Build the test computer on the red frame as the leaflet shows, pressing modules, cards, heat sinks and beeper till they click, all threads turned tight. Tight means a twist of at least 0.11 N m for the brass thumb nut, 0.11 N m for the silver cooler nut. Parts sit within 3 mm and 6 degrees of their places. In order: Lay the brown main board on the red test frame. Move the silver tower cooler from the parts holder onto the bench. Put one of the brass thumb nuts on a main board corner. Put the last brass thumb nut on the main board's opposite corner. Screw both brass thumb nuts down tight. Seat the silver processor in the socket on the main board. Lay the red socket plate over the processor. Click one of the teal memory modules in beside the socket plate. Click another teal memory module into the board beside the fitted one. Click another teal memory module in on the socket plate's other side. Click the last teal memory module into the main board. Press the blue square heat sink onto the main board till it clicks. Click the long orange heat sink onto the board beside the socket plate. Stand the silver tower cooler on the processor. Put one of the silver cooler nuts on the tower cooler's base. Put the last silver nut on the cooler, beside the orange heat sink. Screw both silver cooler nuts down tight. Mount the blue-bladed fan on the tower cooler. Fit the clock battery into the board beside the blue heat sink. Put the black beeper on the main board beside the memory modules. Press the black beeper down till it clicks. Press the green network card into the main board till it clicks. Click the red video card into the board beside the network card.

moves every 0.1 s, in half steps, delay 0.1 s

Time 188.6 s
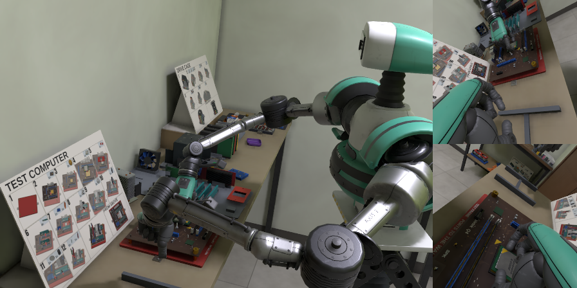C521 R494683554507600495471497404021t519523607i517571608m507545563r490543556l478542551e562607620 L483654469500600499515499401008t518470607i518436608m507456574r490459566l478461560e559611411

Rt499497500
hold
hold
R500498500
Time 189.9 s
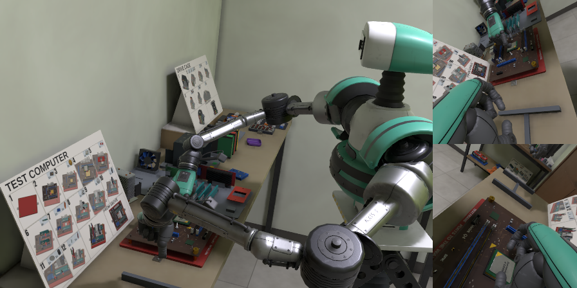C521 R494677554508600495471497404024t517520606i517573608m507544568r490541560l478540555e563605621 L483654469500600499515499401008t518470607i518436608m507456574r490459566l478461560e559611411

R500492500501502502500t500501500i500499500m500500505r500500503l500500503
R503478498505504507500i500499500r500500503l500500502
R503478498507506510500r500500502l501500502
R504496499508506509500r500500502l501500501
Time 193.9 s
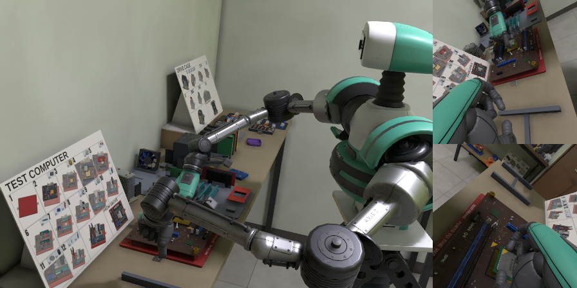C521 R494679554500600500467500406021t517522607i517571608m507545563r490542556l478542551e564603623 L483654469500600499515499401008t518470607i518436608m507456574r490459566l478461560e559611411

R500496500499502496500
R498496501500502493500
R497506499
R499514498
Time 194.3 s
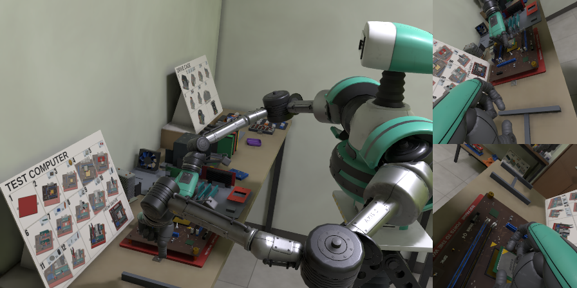C521 R494679554503600500466501406021t517522607i517571608m507545563r490542556l478542551e564604622 L483654469500600499515499401008t518470607i518436608m507456574r490459566l478461560e559611411

R500512500
R501504502
hold
hold
hold
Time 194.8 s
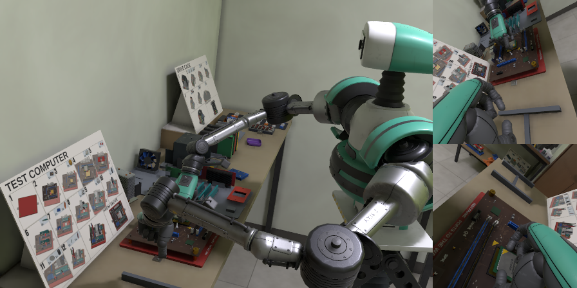C521 R494681554503600500466501406021t517522607i517571608m507545563r490542556l478542551e563604622 L483654469500600499515499401008t518470607i518436608m507456574r490459566l478461560e559611411

R500502500501498502500
R501504502
R503506501
R500506500
R500506500
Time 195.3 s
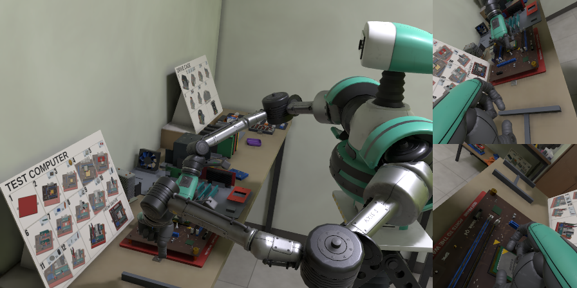C521 R494682554503600500467501406021t517522607i517571608m507545563r490542556l478542551e563605622 L483654469500600499515499401008t518470607i518436608m507456574r490459566l478461560e559611411

R500506500
R500506500
R502506499
R502504499
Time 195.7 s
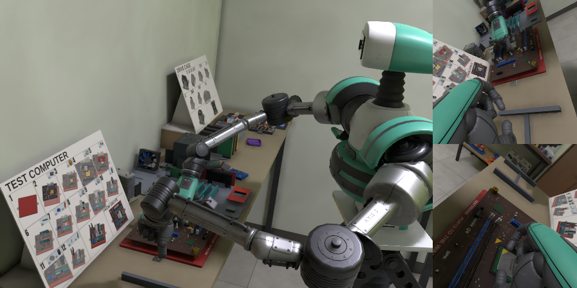C521 R494683554503600500467501406021t517522607i517571608m507545563r490542556l478542551e563606621 L483654469500600499515499401008t518470607i518436608m507456574r490459566l478461560e559611411

hold
R500500500
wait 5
Rt500502499i500498499
Rt499500500i500499500
Rt500499500i500501500
Rt500498500i500502500
Rt500498500
R500498500
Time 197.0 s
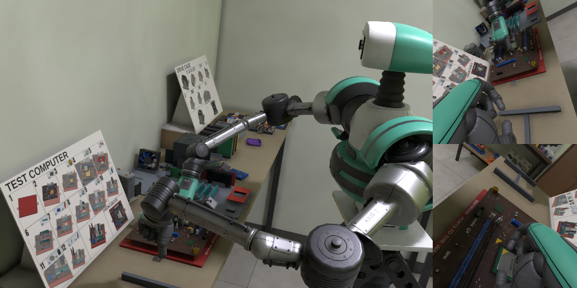C521 R494683554503600500467501406024t517520607i517573607m507545563r490542556l478542551e563606621 L483654469500600499515499401008t518470607i518436608m507456574r490459566l478461560e559611411

Ri500501500
Ri500501500m500500501
R500496500m500499505r500498503l500499504
R500488500m500500506r500498506l500499503
R500480500m500500506r500499505l501498506
R500472500m500500505r500500503
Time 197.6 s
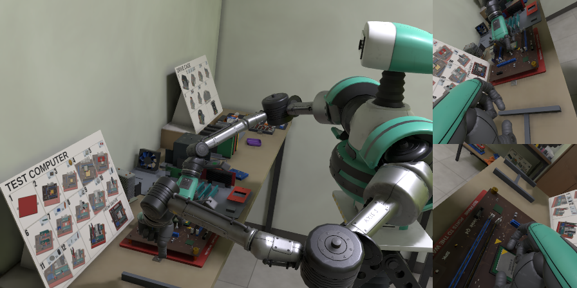C521 R494681554502600500467501406024t517520607i517573607m507545569r490540561l478540555e564605622 L483654469500600499515499401008t518470607i518436608m507456574r490459566l478461560e559611411

R501476502m500499505r500500502l500500503
R501488502r500500502l500500502
R502496499r500500502
Rr500500502
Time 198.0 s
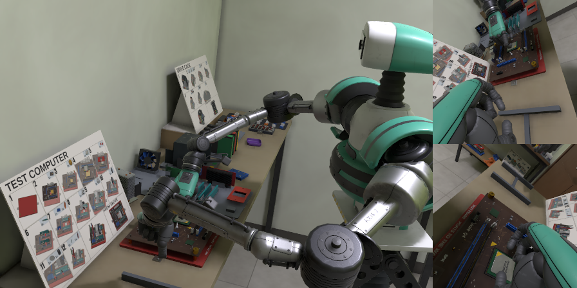C521 R494678554502600500467501406024t517520607i517573607m507544574r490540564l478539559e564603623 L483654469500600499515499401008t518470607i518436608m507456574r490459566l478461560e559611411

Rr500500502
R501492502t499498500i499502500
R503478505501500502500
R517474522499500503500t500499500l500500501
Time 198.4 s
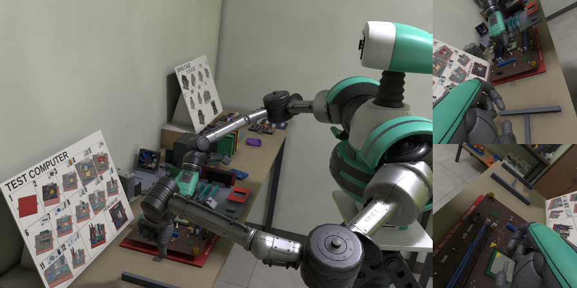C521 R495676554502600500467501406026t516519607i516575607m507544574r490540566l478539559e565603624 L483654469500600499515499401008t518470607i518436608m507456574r490459566l478461560e559611411

R537484550501500504500
R553494575501500504500
R564502590501500504500
R570506595501500504500
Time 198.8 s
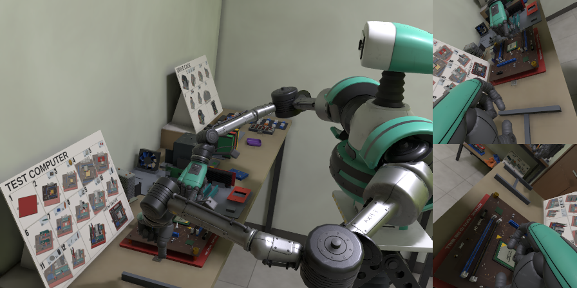C521 R505674569498600501467500406026t516518607i516575607m507544574r490540566l478539560e579599634 L483654469500600500515500401008t518470607i518436608m507456574r490459566l478461560e559611411

R570506595503498505500
R569506594503498505500
R567508595501500504500
R568508596501500504500
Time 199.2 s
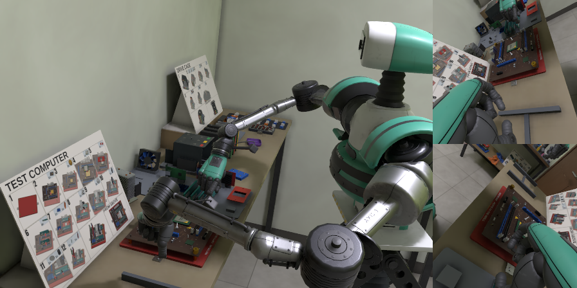C521 R520675590493600502467500405026t516519607i516575607m507544574r490540566l478539560e598593642 L483654469500600500515500401008t518470607i518436608m507456574r490459566l478461560e559611411

R570506595502500503500
R568506596502500503500
R567508595501500504500
R563508588502500506500e559474498
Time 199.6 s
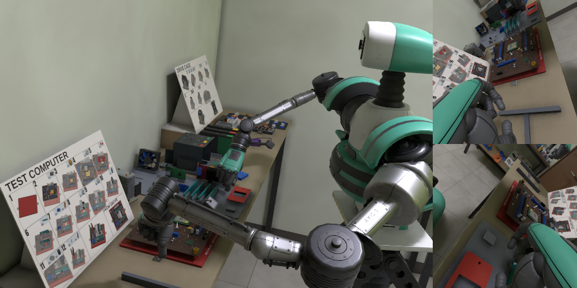C521 R535676611490599503467500406026t516519607i516575607m507544574r490540566l478539560e614584643 L483654469500600500515499401008t518470607i518436608m507456574r490459566l478461560e559611411

R555510577
R540514555501500502500
R524524532
R510522515
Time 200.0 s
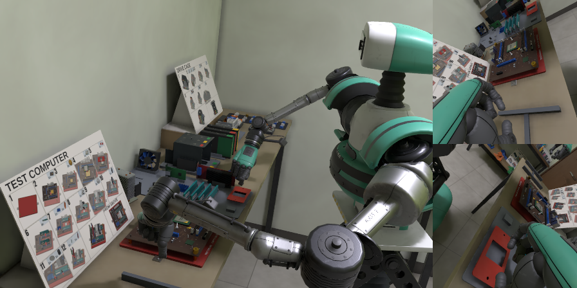C521 R543679623487599504467500406026t516519607i516575607m507544574r490540566l478539560e621582643 L484654469500600499515499401008t518470607i518436608m507456574r490459566l478461560e559611411

hold
R500502500
R500500500501500502500
hold
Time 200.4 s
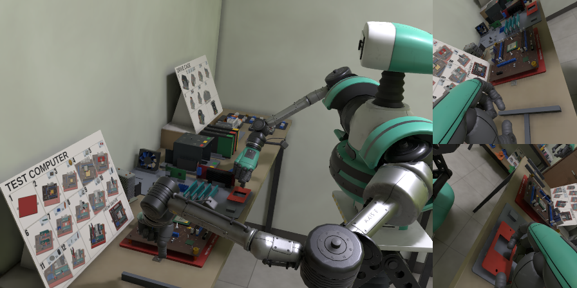C521 R544681624487599505467500405026t516519607i516575607m507544574r490540566l478539560e621582643 L483654469500600499515499401008t518470607i518436608m507456574r490459566l478461560e559611411

hold
R502512499499500498500
R503526501
R502528499
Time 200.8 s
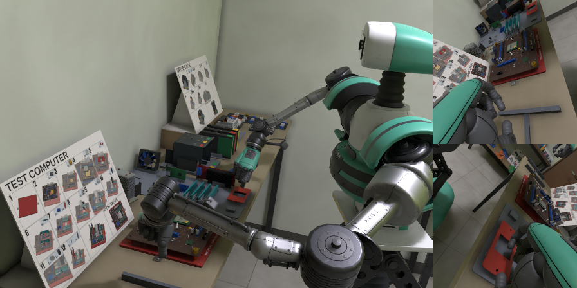C521 R545684624488599504467500405026t516519607i516575607m507544574r490540566l478539560e619583643 L483654469500600499515499401008t518470607i518436608m507456574r490459566l478461560e559611411

R500520500
R500514500
R500512500
hold
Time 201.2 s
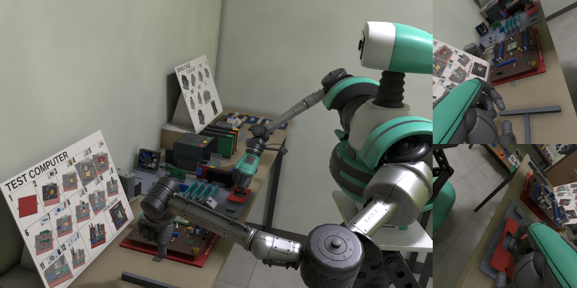C521 R545688624487599504467500405026t516519607i516575607m507544574r490540566l478539560e617584643 L483654469500600499515499401008t518470607i518436608m507456574r490459566l478461560e559611411

hold
hold
Rt501505500i501495501
hold
Rt500504500i500495500
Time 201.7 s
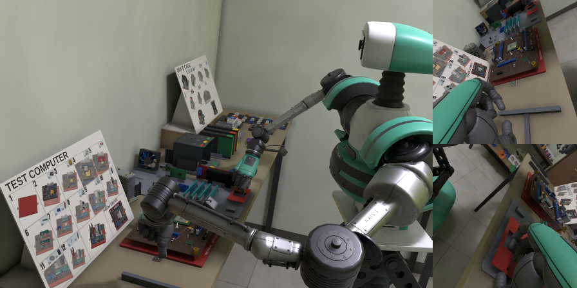C521 R544688624487599504467500405021t517522607i517572608m507544574r490540566l478539560e617584643 L483654469500600499515499401008t518470607i518436608m507456574r490459566l478461560e559611411

Rt500499500i500499500
Rt499499499i500497498l501500499
Rt500501499i501496498m500500497r500500497l501500497
R500496500t500502499
R500490500t500504499i500496499m500500497r500500497l500500497
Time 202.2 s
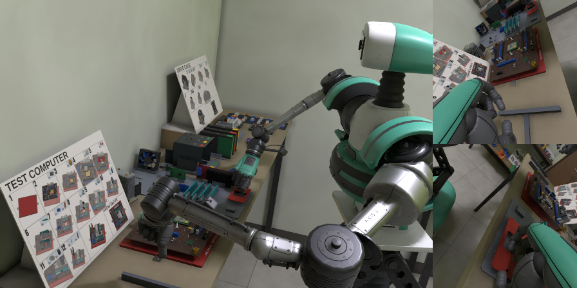C521 R544688624487599504467500405021t517521606i517570607m507544572r490540564l479539558e617584643 L483654469500600499515499401008t518470607i518436608m507456574r490459566l478461560e559611411

R500482500t500505499i500495499m500500497r500500497l500500498
R502474499i501494499m500500497l500500498
R501476497t500505498i501493498m500500497r500500497l501501498
Rt500506498m500500497r500500497l501501498
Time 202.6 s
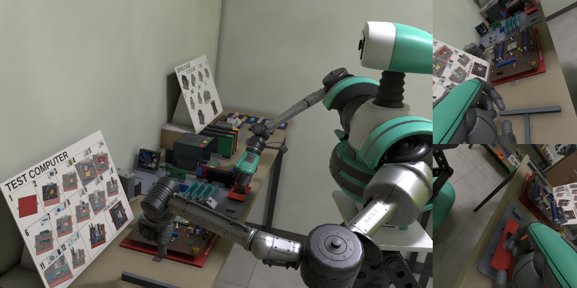C521 R545684624487599504467500405020t517522607i517570608m507544569r490540561l479539555e620583643 L483654469500600499515499401008t518470607i518436608m507456574r490459566l478461560e559611411

R500498500500498500500
R500500500t500505498m500500497r500501498l500500498
hold
R497498492
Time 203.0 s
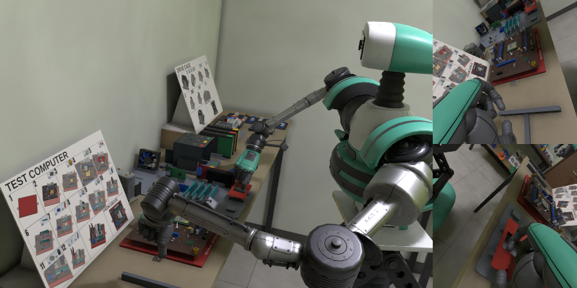C521 R544683624487599504468500405020t517522607i517570608m507544565r490541558l479540553e620583643 L483654469500600499515499401008t518470607i518436608m507456574r490459566l478461560e559611411

R493494478m500501498r499501498l500501499
R485490457
R479488434
R471484418497498499500r500502499l500501499
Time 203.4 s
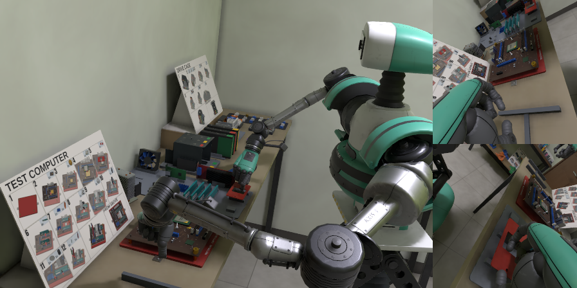C521 R541682615487599504468500405021t517522607i517570608m507545563r490542556l478541551e618583643 L483654469500600499515499401008t518470607i518436608m507456574r490459566l478461560e559611411

R463480407
R454478401497498499500
R448478402
R440478408
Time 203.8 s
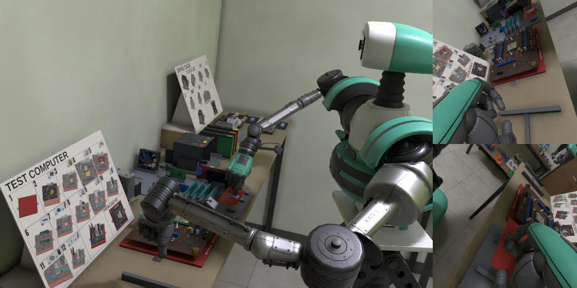C521 R532677594488599502470499405021t517522607i517570608m507545563r490543556l478542551e609588643 L483654469500600499515499401008t518470607i518436608m507456574r490459566l478461560e559611411

R433476413498498501500
R425476418497498499500e419532485
R419478424e412526478
R412478432500498500500
